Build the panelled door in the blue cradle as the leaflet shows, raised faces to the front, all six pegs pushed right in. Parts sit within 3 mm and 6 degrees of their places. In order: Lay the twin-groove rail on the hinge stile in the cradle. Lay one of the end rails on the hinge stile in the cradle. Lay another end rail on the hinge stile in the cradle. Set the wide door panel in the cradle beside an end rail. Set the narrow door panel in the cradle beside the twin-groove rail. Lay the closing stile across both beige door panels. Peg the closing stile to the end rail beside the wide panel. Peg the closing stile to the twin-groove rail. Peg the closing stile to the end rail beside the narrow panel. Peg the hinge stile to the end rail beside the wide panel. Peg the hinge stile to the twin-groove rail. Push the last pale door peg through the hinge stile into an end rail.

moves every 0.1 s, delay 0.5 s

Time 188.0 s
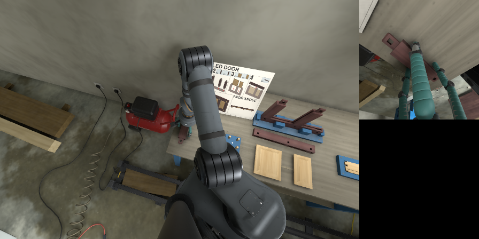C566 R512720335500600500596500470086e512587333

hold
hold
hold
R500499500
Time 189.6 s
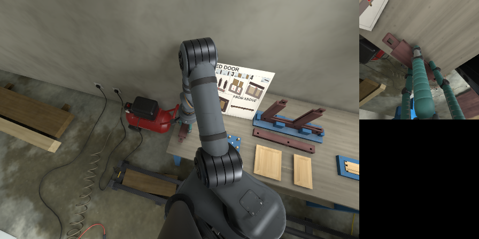C566 R512711335500600500596500470064e513579329

R508498500498504500500
R517495500496509500500
R532491500493516501500
R544488499490522502500
R550486498489526503500
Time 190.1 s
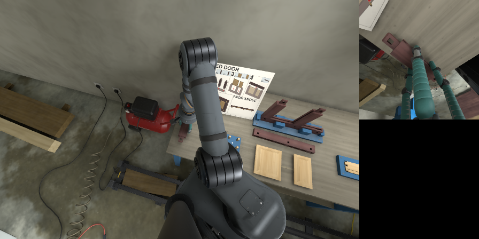C566 R512711335500600500596500470064e513578329

R555486496489527504500
R557486495489528506500
R558485492490528509500e577499495
R558485491492528511500
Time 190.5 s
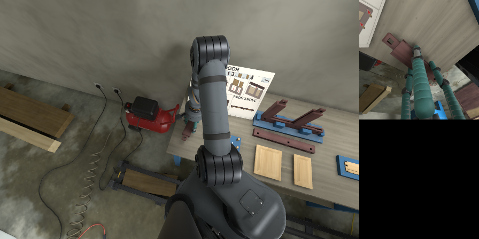C566 R525707335498599490586497450064e527576331

R557486491493529512500
R557486491495529513500
R556486491498529514500
R556485490501529515500
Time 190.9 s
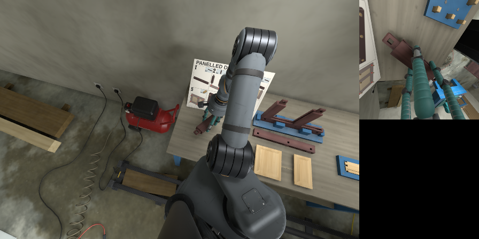C566 R549701332481596478559493420064e557574332

R557486490503529515500
R556487492505529514500
R555487493507529513500
R556487494509529512500
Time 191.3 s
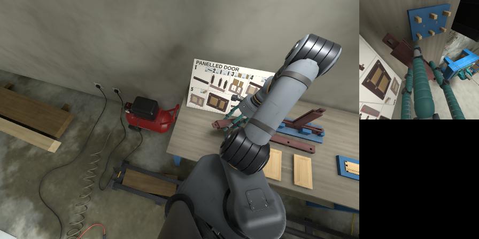C566 R574694328454588485521495402064e592576322

R559487494511529511500
R562487494512530510500
R563488494513530509500
R564489495514529508500
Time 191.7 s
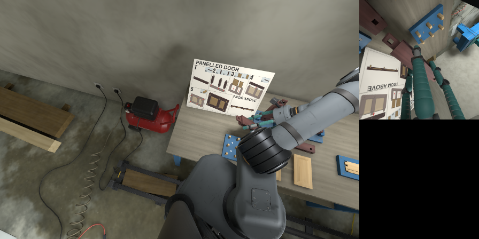C566 R599688325436575516478502403064e622580302

R564490496514529507500
R564491496514528506500
R565492496514528506500e510530464
R565494498514528505500e506530471
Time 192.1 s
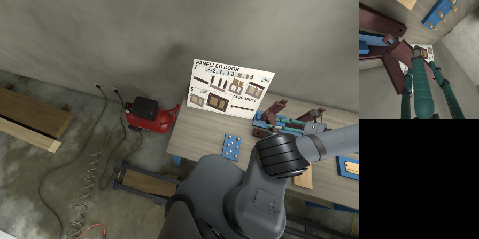C566 R626683322441559556437510423064e641588278

R564496501514528505500
R562498504514527506500
R559500507514527506500
R554504513514526506500
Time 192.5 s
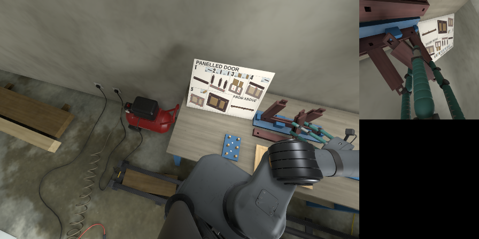C566 R655679320466538586410515458064e650600259

R547506517513524507500
R534506516510519506500
R520505511506513504500
R508503507503506502500
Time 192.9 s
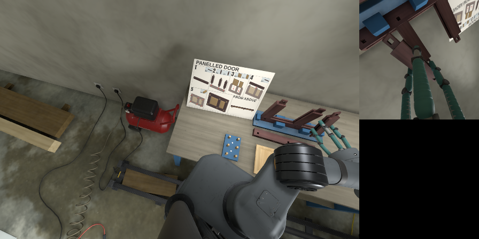C566 R682677320501516599401511499064e652615252

R501501505501502501500
hold
hold
hold
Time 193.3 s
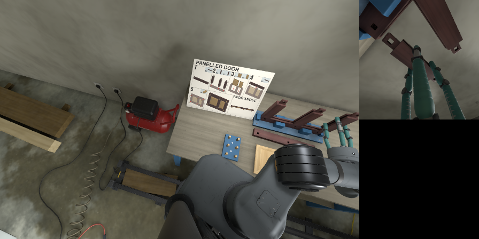C566 R698679324528501596404501528064e651626256

hold
hold
R499500502
R499501503
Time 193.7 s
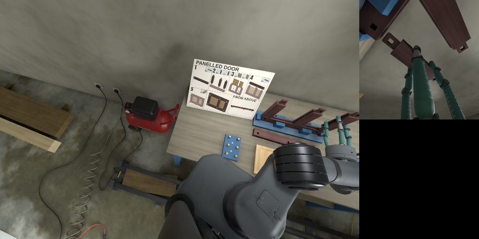C566 R699679326530500595405500530064e650627258

R500501504
R500500503501500499500
R500500501
hold
hold
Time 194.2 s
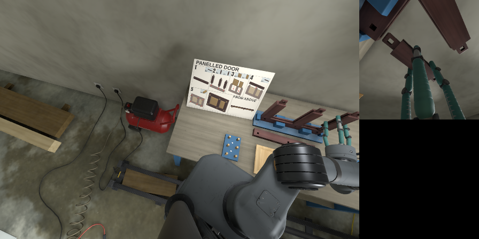C566 R699679326530500596404500530064e650627258

hold
hold
hold
R500500500
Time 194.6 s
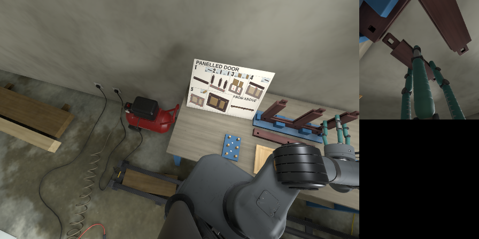C566 R699680327529499596404501530064e650628259

R500501499
R501502499
R501503499
R500504500
R499505500
R499505500
R500505500
R501505500
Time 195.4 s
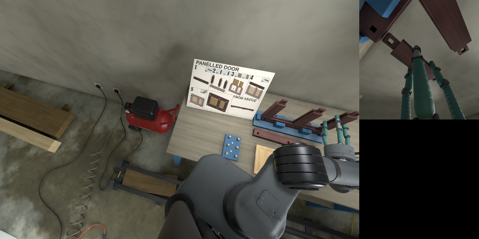C566 R699680327529499596404501529064e650629258

R500505500
R500505499
R500505500499500500500
R500505500
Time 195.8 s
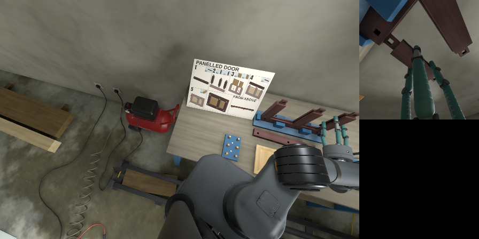C566 R699683327529499596404501529064e650632258

R500506500
R500506499
R500505499
R500505500
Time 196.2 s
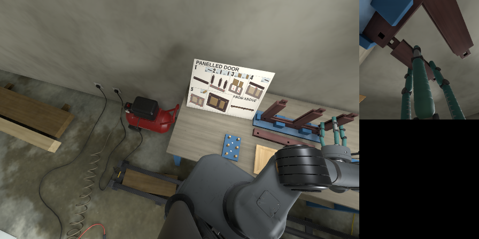C566 R699685327529499596404501529064e650634258

R500505500
R500504500
R500503500
R500503500
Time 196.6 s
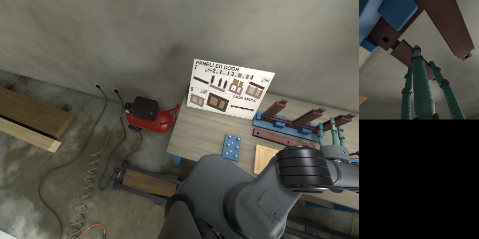C566 R699687327529500596404501529064e649636258

hold
R500504500
hold
hold
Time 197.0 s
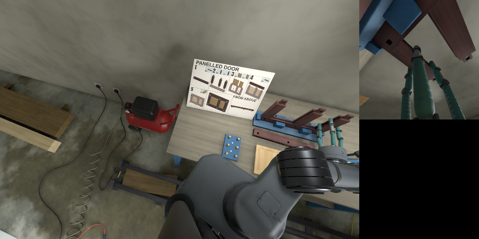C566 R699689327529500596404501529064e649638258

R500502500
R500501501
R500500501
R500499501500500500514
hold
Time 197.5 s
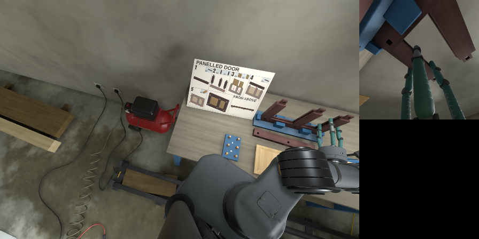C566 R699689327529499596404501529064e649639258

R499499500
R499499500
hold
hold
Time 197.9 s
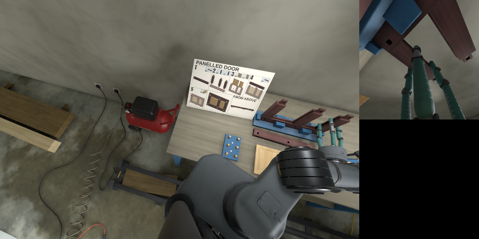C566 R699689327529500596404501529064e649638258

R500500499
R498500494
R496499488
R488500479498498499500
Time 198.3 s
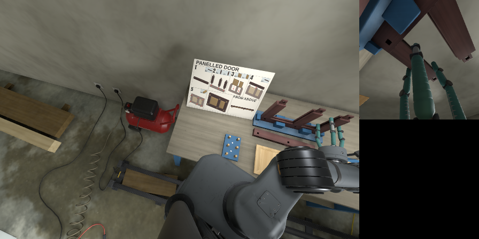C566 R699689327529500596404501529078e649637258

R478502473496496499460
R468505471495493496460
R457508474493490492460
R447511478491489485460
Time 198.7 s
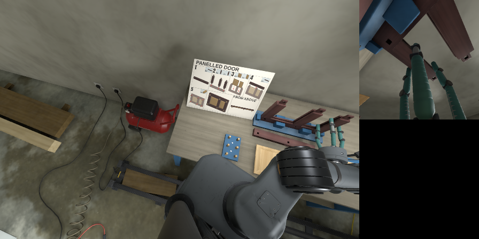C566 R698689324530500595405501530078e649637256

R440513483491489479466
R438513488491490474500
R440512491491491470500
R444511494491492468500
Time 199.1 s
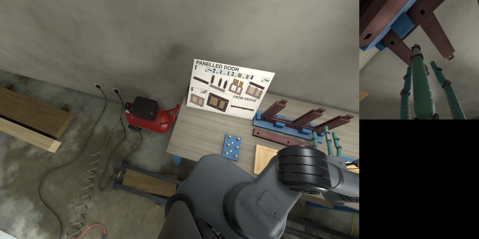C566 R685691313522507597403509521064e649631246

R449510496491493468500
R455509496489494467500
R461508495487494468500
R467508495486494470500
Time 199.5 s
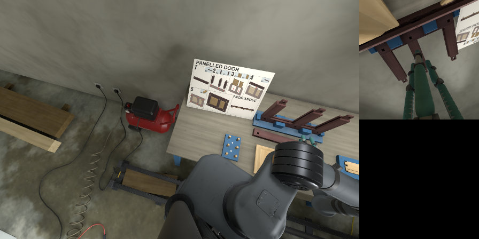C566 R659696306514515598412546506030e642627237

R472507494485495473500
R477506493484496475500e472483498
R482505493484496478500
R487504495488496484500
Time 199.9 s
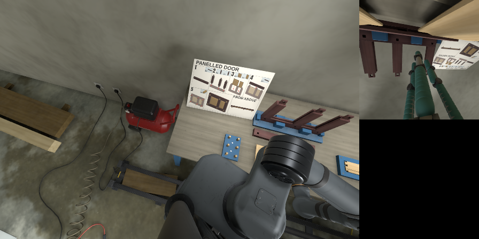C566 R640700304517524595443582489030e631624231

R493503496492497490500
R498502498496499495500
hold
hold
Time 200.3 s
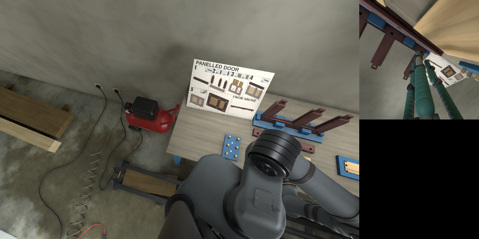C566 R630704301524538589478592466030e620618229

hold
hold
hold
hold
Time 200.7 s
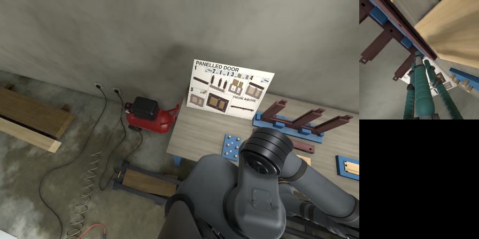C566 R628705300527542587488591459030e617616229

R501504500
R502509500
R503515500
R504518499
R502516498
R500511495
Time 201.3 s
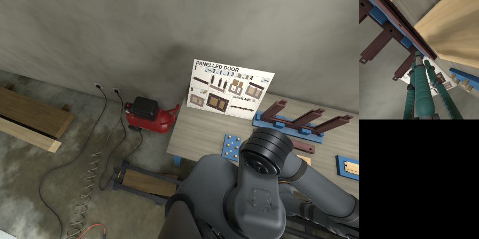C566 R628705300526542587488591459030e617617229

R498506491
R496502487
R495501483
R495501481
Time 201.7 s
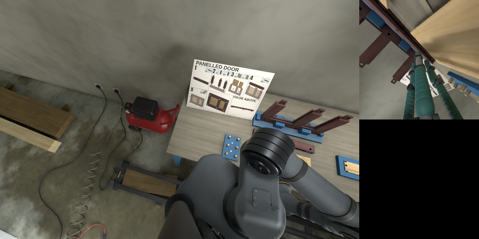C566 R629711300526542587488591460030e618624229

R495500482
R495498484
R496494486
R496490486501500500500e495491482
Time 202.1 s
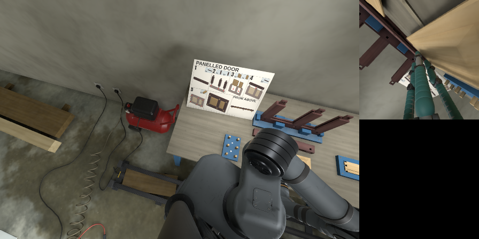C566 R628713296527542587488591460030e615625223

R494489479503500500500
R492490470506499499500e485505464
R490494458510499497500e476516459
R487499450512500496500
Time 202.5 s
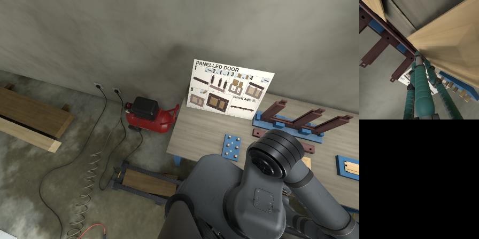C566 R625713288527542587488591460030e611623216

R484503447513499496500
R483506449514499496500
R486511457514499497500
R490516467513499497500
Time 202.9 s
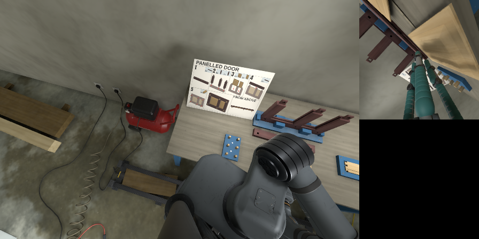C566 R622708277527536589489593465030e604625202

R494521480511499497500
R496523490508500497500
R499518498504500499500
R500511502501500500500
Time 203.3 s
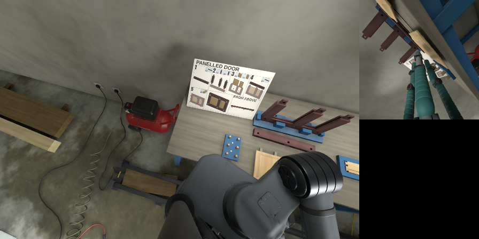C566 R615709255529516594495599484030e593641188

R501506502
hold
hold
R500500500
